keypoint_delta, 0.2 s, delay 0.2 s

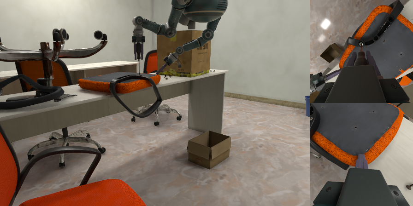R 17 243 1809, -71 71 -1, -2 0 100, 0. L -106 115 1617, 0 100 1, -99 0 -16, 30. Camera 1075, 0 25 97, 100 1 0

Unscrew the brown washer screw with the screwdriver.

R499509500503504499503504499 L497499498542500488462500509
